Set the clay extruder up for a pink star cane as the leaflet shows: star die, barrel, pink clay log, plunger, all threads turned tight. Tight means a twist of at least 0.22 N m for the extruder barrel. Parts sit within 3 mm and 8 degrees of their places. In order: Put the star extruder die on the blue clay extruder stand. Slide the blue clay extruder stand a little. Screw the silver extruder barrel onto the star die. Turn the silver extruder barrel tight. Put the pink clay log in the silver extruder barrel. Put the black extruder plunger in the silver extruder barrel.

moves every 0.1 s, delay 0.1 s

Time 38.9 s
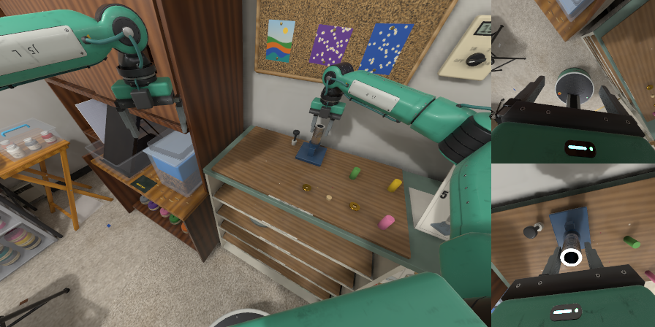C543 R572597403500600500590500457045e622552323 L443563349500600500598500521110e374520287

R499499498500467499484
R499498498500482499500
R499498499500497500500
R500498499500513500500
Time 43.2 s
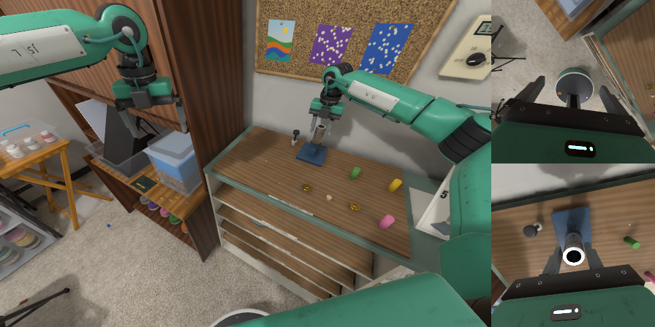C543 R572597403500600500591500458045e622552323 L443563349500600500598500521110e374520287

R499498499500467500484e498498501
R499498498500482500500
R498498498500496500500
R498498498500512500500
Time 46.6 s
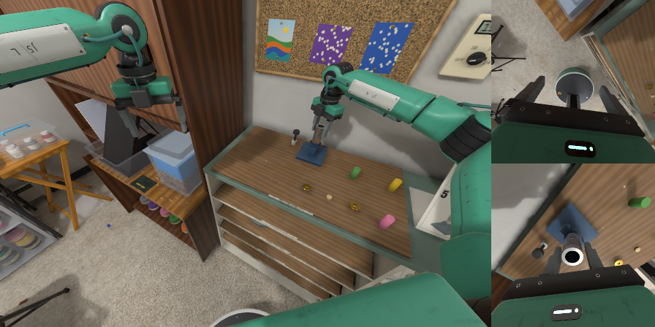C543 R572597402500600500550500414045e622551323 L443562349500600500598500521110e374519287

R500499499500446500500
R500499498500447500500
R499499498500455500500
R499499499500466499484
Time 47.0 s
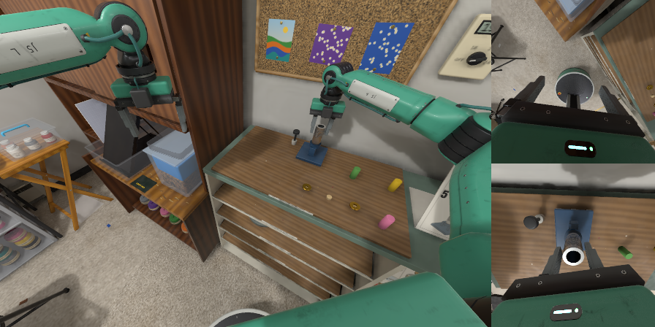C543 R572597402499600500598501478045e622552323 L443562349500600500598500521110e374519287

R500499499500481499500
R500499499500496500500
R499499499500513500500e497497502
R499499499500527500500
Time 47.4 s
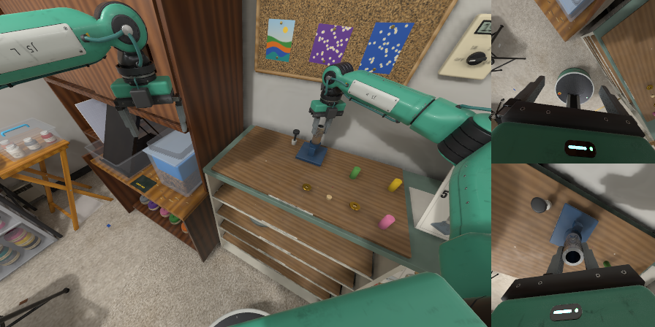C543 R572597403500600500600500509035e622553323 L443562349500600500598500521110e374519287

R499499499500541499494
R499499499500550499500
R499499499501554499500
R500499499501555499500
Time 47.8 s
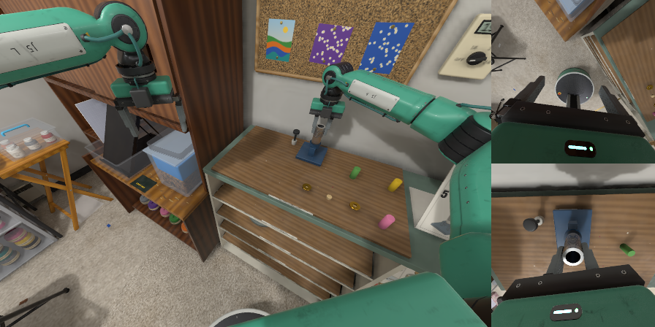C543 R572597403499600500589501454035e622552323 L443562349500600500598500521110e374519287

R500499498501555499500e497498503
R500498498500554499500
R500498498500555500500
R500498498501555500500
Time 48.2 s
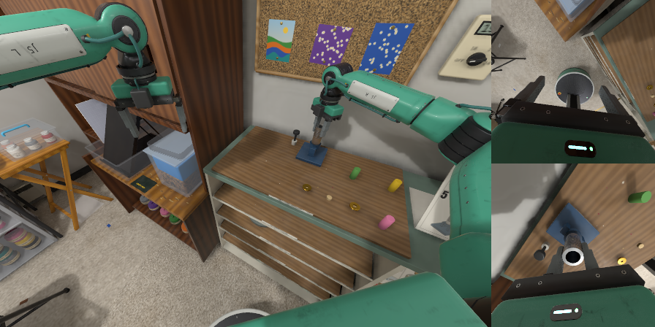C543 R572598403500600500526500403034e622552323 L443563349500600500598500521110e374520287

R500498498501555499500e497498502
R500498497501553499500
R500498497501545500500
R500498497501534500500
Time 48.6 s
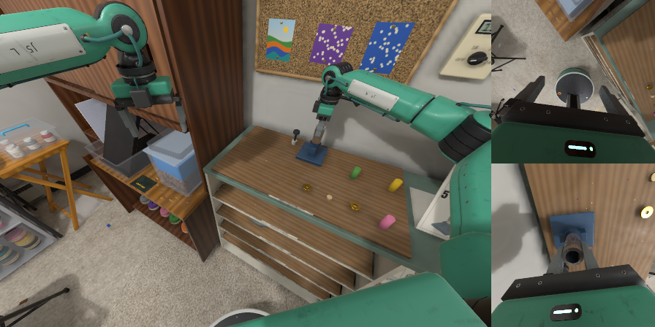C543 R572597403500600500447500415034e622551323 L443562348500600500598500521110e374519287

R500498497501519500500
hold
hold
R499498498500500500500
